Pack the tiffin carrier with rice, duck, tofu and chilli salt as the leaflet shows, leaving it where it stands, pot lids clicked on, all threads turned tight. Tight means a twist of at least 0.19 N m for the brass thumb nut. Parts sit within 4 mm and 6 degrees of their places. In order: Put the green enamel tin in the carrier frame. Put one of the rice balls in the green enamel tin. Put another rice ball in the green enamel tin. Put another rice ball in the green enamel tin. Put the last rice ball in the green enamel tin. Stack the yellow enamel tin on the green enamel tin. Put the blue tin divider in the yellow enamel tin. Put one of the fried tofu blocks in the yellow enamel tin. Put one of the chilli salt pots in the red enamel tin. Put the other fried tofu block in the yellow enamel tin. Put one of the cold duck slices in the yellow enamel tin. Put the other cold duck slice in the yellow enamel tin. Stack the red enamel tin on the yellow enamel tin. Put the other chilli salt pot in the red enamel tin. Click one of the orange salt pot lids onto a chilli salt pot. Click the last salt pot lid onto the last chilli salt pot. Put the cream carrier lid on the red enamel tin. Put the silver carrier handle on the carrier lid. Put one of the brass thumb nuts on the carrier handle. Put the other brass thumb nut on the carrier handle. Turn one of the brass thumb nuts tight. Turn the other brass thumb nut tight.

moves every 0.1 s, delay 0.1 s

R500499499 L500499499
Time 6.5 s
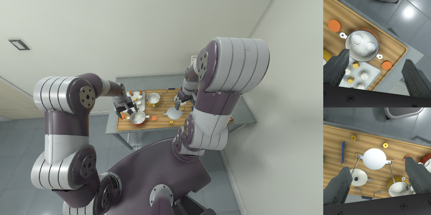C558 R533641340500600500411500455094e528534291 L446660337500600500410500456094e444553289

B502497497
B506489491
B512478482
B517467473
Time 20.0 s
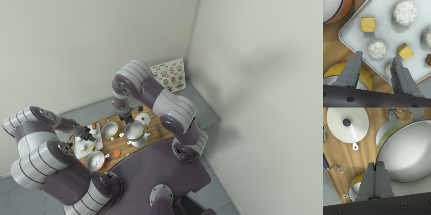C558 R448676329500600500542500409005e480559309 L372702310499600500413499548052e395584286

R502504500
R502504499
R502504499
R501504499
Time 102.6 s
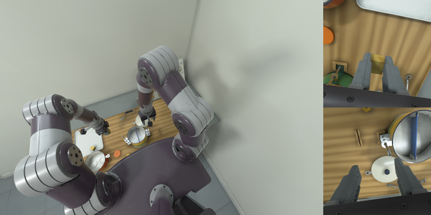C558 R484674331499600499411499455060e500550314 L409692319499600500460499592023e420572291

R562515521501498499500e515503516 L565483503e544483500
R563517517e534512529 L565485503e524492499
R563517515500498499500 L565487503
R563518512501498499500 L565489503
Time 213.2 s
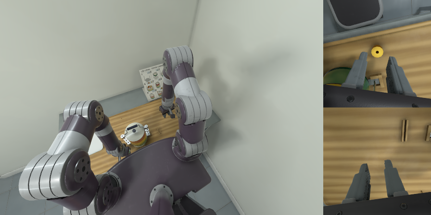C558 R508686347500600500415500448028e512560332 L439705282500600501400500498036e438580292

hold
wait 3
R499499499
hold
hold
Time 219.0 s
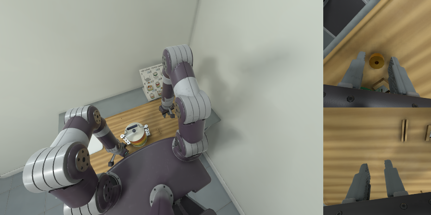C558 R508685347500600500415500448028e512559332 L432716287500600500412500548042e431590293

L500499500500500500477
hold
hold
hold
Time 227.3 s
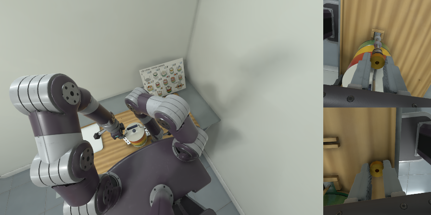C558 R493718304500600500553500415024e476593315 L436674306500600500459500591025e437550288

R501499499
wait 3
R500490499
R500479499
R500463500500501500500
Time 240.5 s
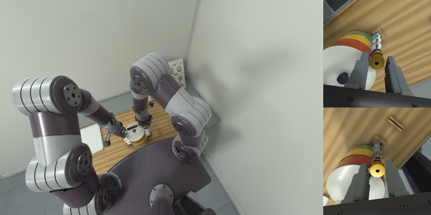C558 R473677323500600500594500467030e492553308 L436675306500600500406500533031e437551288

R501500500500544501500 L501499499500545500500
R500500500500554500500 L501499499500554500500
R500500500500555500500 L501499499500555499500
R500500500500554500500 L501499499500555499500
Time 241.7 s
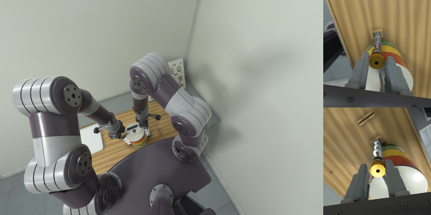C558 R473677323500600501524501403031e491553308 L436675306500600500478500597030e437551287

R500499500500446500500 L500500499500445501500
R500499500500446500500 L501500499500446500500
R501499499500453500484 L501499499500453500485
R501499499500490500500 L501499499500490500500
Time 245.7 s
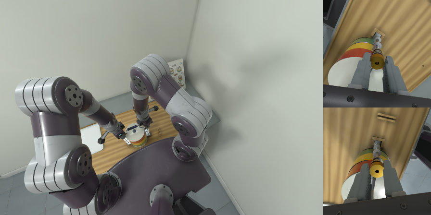C558 R474678323500600500558500419025e492554309 L436676306500600500443500582025e437552288

R500499499500555500500 L501499499500554500500
R500499500500555501500 L501499499500554500500
R500499500500547501510 L501499499500547499510
R500499500500509500506 L501499499500510499506
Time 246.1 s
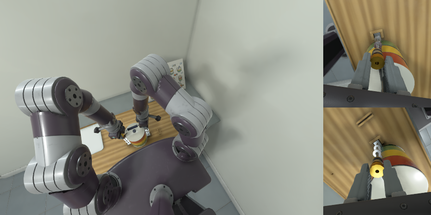C558 R474678323500600500482500402027e492554309 L436676306500600500519500598026e437552288

R501499499500470500500 L501499500501470500500
R500499499501450500500 L501499499500450501500
R500499499501446500500 L501499499500445501500
R501500499500445500500 L500499499500445500500
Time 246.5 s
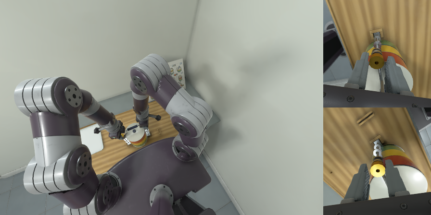C558 R473677323500600501524501403031e492554308 L436676306500600500478500597031e438552288

R501500499500446500500 L500499499500446500500
R500499499501446500500 L500500499500446500500
R500499499501449500500 L501500499500450501500
R501499499500468500500 L501499499500468500500
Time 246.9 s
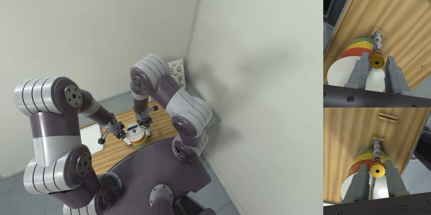C558 R473678323499600500586501450031e492554308 L436676306500600500414500552031e438552288

R501499499500488500500 L501499499500488500500
hold
hold
R500500499500523500485 L500499499500522500484
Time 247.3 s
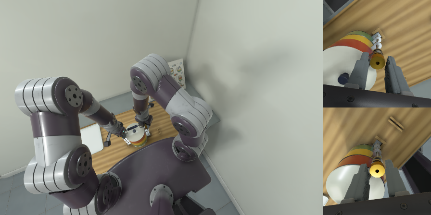C558 R473678323500600500594501467031e492554308 L436676306500600500406500534031e438552288

R501500499500545500500 L500499499500544500500
R501499499500554500500 L501500499500554499500
R500499499499555500500 L501500500500555499500
R500499499499554501500 L500500500500554500500
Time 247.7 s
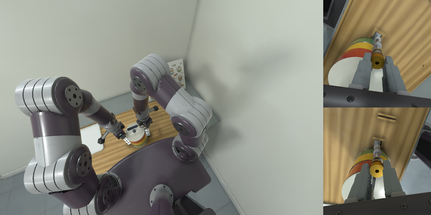C558 R474678323500600500558500418024e492554309 L436676306500600500443500582024e437552288

R500499499500555501500 L500500500500554500500
R500500499499554500500 L500500500500554499500
R500500499499547500510 L500500500500547499510
R500500499500510500507 L500500500500510500507
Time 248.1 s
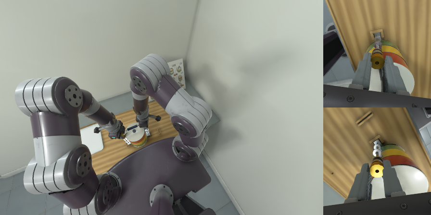C558 R473678323500600500482500402026e491554309 L436676306500600499519501598024e437552288

R500499499500470500500 L500500500500470500500
R500499499500450500500 L501499499500449500500
R501499499500445500500 L501499498500445501500
R501499499501445500500 L501499498500446501500
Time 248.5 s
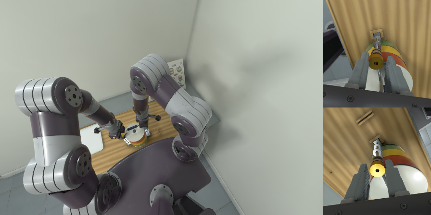C558 R473678323500600500523500403031e492554309 L436676306501600500476500597031e437552288

R501499499501446500500 L500499499500446501500
R501500499501446500500 L500499500500445501500
R500500500501453500484 L501500499500453500485
R500499500500490500500 L501500499500491500500
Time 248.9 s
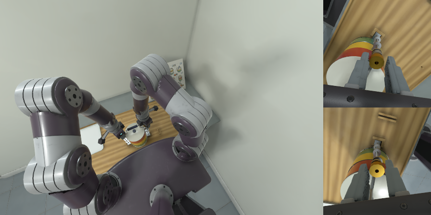C558 R473678323499600500586501449031e492554309 L436676306500600500414500552031e437552288

R500499499500531500500 L500499499500531500500
R500499499500551500500 L500499499500550499500
R500499499499555500500 L500499499500554499500
R500499499499554500500 L500499499500555500500
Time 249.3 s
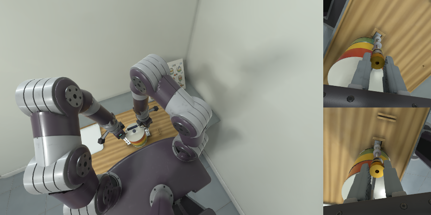C558 R473678323500600500557501418025e491554309 L436676306500600500443500582025e437552288

R500499499500554500500 L500499499500555500500
R500499499500554500500 L500499500500555499500
R500499499499547501510 L500499500500547499510
R500499499500510501506 L500499500501510500506
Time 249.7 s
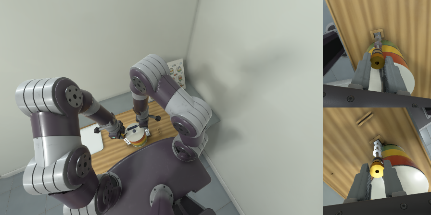C558 R473678323500600500482500402029e491554309 L436676306501600499519501598025e437552288

R501499499500470500500 L500499499500469501500
R501499499500449499500 L501499498500449501500
R501499499501445500500 L501499499500446501500
R500499499501445500500 L500500499500446500500
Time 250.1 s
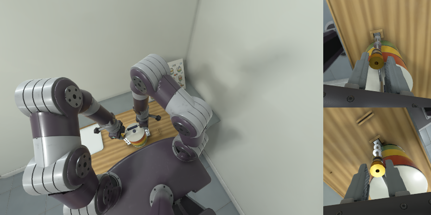C558 R473678323500600500524500403031e492554308 L436676306500600500477500597031e437552288

R500499499501446500500 L500500499500445500500
R500500499501446499500 L500499499500445500500
R501500499500453499484 L501499499500453501485
R501499499500490500500 L501499499500490500500
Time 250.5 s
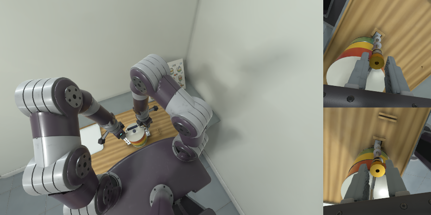C558 R473678323500600501586500449031e491554308 L435676306500600500414500552031e437552288

R501499499500531501500 L501500499500530500500
R501499500500551501500 L500500500500551500500
R500499500500554500500 L500499500500555499500
R500499499499554500500 L500499499500555499500
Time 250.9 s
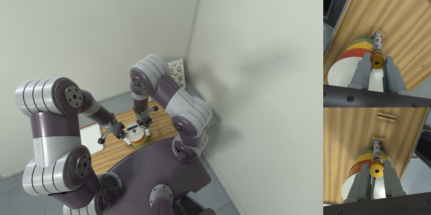C558 R473678323499600500557501418025e491554309 L436676306500600500443500582025e437552288

R500499499499555500500 L500499500500554500500
R500499499500555501500 L500499500500554500500
R500499499500547500510 L500499500500547499510
R500499500500510500506 L501499499500510500506
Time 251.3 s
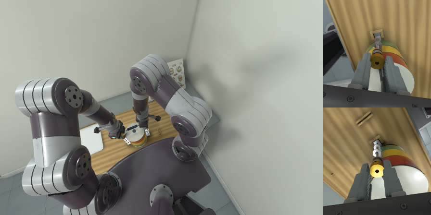C558 R473678323499600500482500402025e491554309 L435676306500600499518500598026e437552288

R501499500500469500500 L501500499500470500500
R501499499500449500500 L501500499500450500500
R501499498500446500500 L500499499500445501500
R501499499501446500500 L500499498500446501500
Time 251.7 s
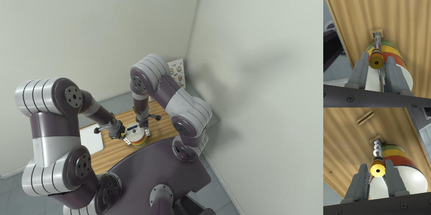C558 R473678323500600500524500403031e492554309 L436676306501600500476500597031e437552288

R501499499501446500500 L501499499500446501500
R500500499501446500500 L501499499500446500500
R500500499501453500485 L500499499500453500484
R501499499500490500500 L500500499500490500500
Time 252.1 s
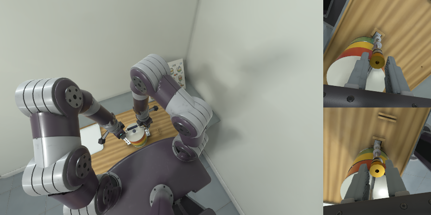C558 R473678323499600500586501449031e491554308 L436676306500600500414500552031e437552287

R501499499500531500500 L501500499500531500500
R501499499500551500500 L501500499500551500500
R501499499499554500500 L501500499500555499500
R500499499499554500500 L501500499500555499500
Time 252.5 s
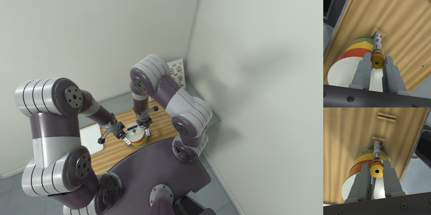C558 R473678323500600500558501418024e492554309 L436676306500600500443500582023e437552288

R500499500499555500500 L501499499500555499500
R500499500499555501500 L501499499500554500500
R500499500500547501510 L501499500500547500510
R500499500500510500507 L500499500500510500507
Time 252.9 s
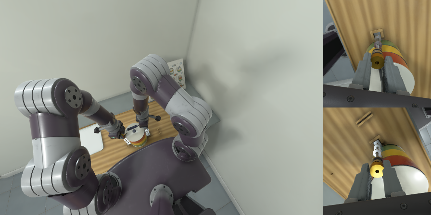C558 R473678323499600500482500402024e491554309 L436676306500600500518500598023e438552287

R500499500500470500500 L500499500500470500500
R501499499500450500500 L500499500500449500500
R501499499501445500500 L500499500500445501500
R500499499501445500500 L501500499500445501500
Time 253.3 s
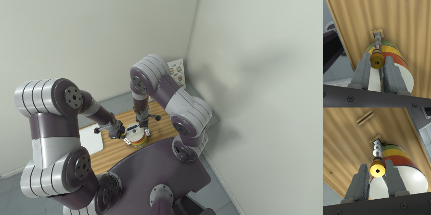C558 R473678323499600500523500403031e492554309 L435676306500600500477500597030e437552287

R500499499501446500500 L501500499500446500500
R501499499501446499500 L501499499500446500500
R501499499501449499500 L500499499500449501500
R500500499500468500500 L500499499500468501500
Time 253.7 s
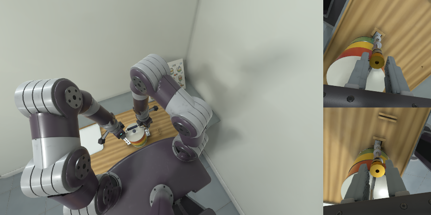C558 R473678323500600501586500449031e491554308 L436676306500600500414500551030e438552287

L501499499500488500500
R501499499500499500500 L501499499
hold
hold
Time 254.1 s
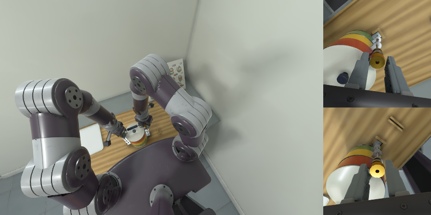C558 R473678323500600500594500466031e491554308 L436676306500600500406500533030e438552287

hold
hold
R500500500500522500484 L500500499500523500485
R500500499500544501500 L501500499500545499500
R501499499500553501500 L501500499500554499500
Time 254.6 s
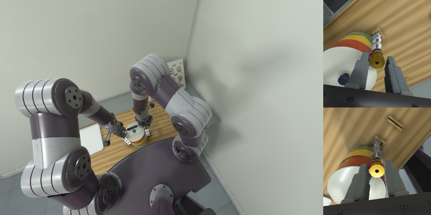C558 R473678323500600500585500447025e491554309 L435676306500600500416500554025e437552287

R500500499500554500500 L501500499500554499500
R500500499499554500500 L501500499501554500500
R500500500499554501500 L501500499500554499500
R500500500500554501500 L501500499500555499500
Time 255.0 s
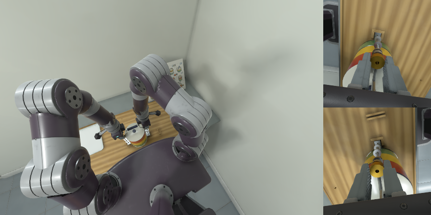C558 R473678323500600500521500402025e491554309 L436676306500600500480500598025e437553287

R500500500500546500510 L501500499500547499510
R500500500500509500506 L501500499500510500506
R501500500500469500500 L501500500500469501500
R501499499500450500500 L500499500500449501500
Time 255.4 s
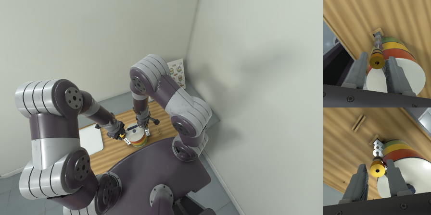C558 R473678323500600500485500401030e491554309 L436677306501600499517501599031e437553287

R501499499501446500500 L500499499500446501500
R500499499501445500500 L500499498500446501500
R500499499501445500500 L501499499500445500500
R500499499500446499500 L501499499501445500500
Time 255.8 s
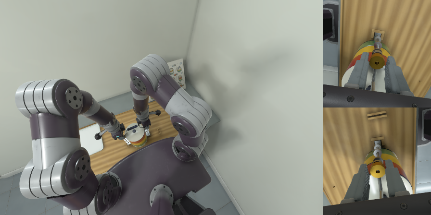C558 R473678323499600500561501420031e491554309 L436676306500600500441500581031e437553287

R501499499500453499485 L500500499500453501484
R501499499500490500500 L500500499500491500500
R501500499500530501500 L501499499500530500500
R500500499500551501500 L501499499500550500500
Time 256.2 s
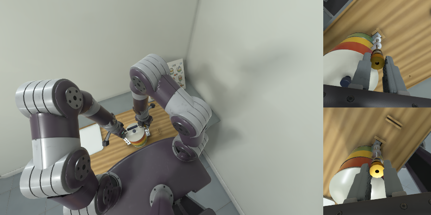C558 R473678323500600500585500447025e491554309 L436677306500600500416500554024e437553287

R500500499500555500500 L501499499500555499500
R500499499500555500500 L501499499500556499500
R500499499500555501500 L501499499500554500500
R500499500500555501500 L501499499500554499500
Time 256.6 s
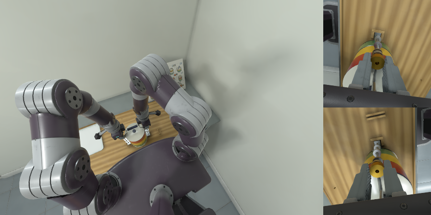C558 R473678323500600500522500402025e491554309 L436677306500600500480500598023e437553287

R500499500500547501510 L501499499500547499510
R500499500500509500505 L501499499500510500507
R500499500500469500500 L501499500500469500500
R501500499500450500500 L500499500500449500500
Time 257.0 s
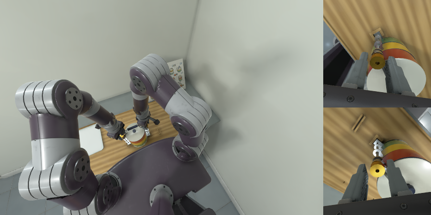C558 R473678323500600500486500401030e491554309 L436677306500600500516500599031e437553287

R501500499501446500500 L500499500500446501500
R500499499501446500500 L500499499500446501500
R500499499501445500500 L501499499500445501500
R501499499500445500500 L501499499500446501500
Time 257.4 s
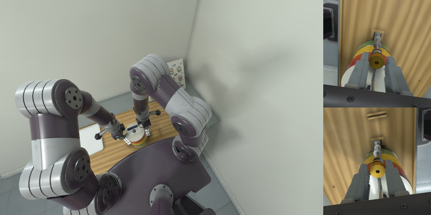C558 R473678323499600500561501420030e491554309 L436676306500600500440500580031e438553287

R501499499500453499485 L501500499500454500485
R501499499500490500500 L500500499500490500500
R500500499500531500500 L500499498500530500500
R500500499500551500500 L500499498500551499500
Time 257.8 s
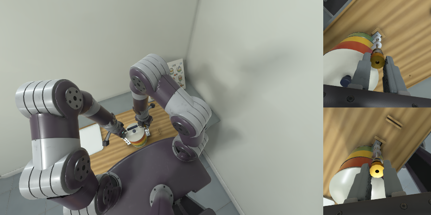C558 R473678323499600500585500447024e491554309 L436677306500600500416500554025e437553287

R500500499500554500500 L500499498500555499500
R500499499500555501500 L500499498500555500500
R500499499500555501500 L500499499500555500500
R500499500500554501500 L500499499500555500500
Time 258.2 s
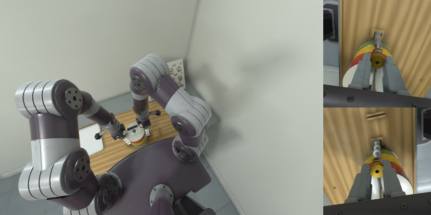C558 R473678323499600500521500402024e491554309 L436677306500600500480500598025e437553287

R499499500500546500510 L499499499500547500510
R499499500500510500507 L499499500500509500506
R500499500500470500500 L500499500500469500500
R501500499500450500500 L501500499500450501500
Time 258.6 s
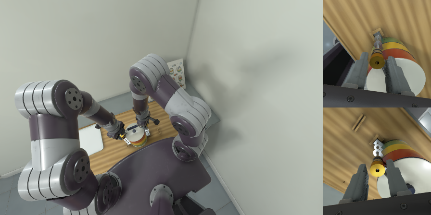C558 R473678323500600500485500401030e491554309 L436676306501600499516500599031e437553287

R501500499500445500500 L501499499500446501500
R501499499501446500500 L501499499500446501500
R501499499501446500500 L500499499500445501500
R500499499501446500500e501500500 L500500499500446500500e499499504
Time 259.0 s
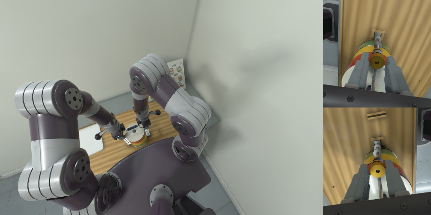C558 R473678323500600500560501420031e491554309 L436676306500600500441500581031e438553287

R500500499500452500485 L500499500500453500485
R500499499500490500500 L501499500500490500500
R501499499500531500500 L501500499500531500500
R501499499500551500500 L501500499500551500500
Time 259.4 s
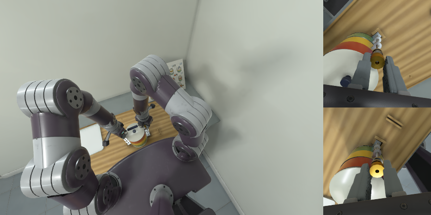C558 R473679323500600500585500447025e491555309 L436677306500600500416500554025e438553288

R500499499500554501500 L501500499500554499500
R500499499500554501500 L501500499500554499500
R500499500500555500500 L501500499500554499500
R500499500499554500500 L500499499500555499500
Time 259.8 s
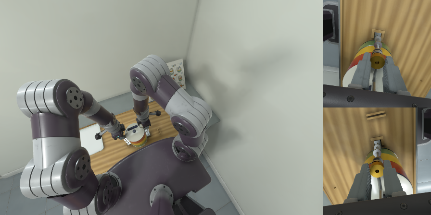C558 R473679323500600501522501402025e491555309 L436677306500600499480501598025e437553288

R500499500500547501510 L500499499500547499510
R500499500500510501506 L500499500500510500506
R501499499500469500500 L500499500500469501500
R501499499500449500500 L501500499500449501500
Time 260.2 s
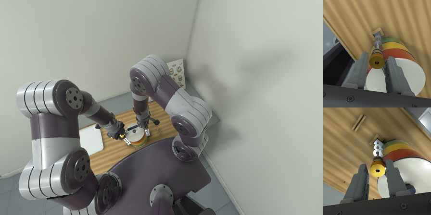C558 R473679323499600500486500401031e491554309 L436677306501600499516501599031e437553287

R501499499500446500500 L501500499501446501500
R500499499501446499500 L501499499501446501500
R500500499501446499500 L500499499500446500500
R501500499501446500500 L500499499500445500500
